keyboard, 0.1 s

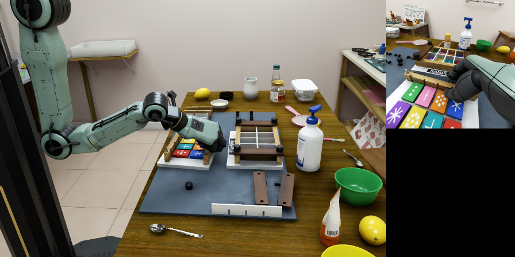R 24 522 961, 14 87 48, 96 -1 -27, 15, tips 20 39 148, 31 73 150, 8 73 150, -14 51 67. Base. Camera 577, -3 43 90, 100 7 0

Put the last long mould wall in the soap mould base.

> r4 z9
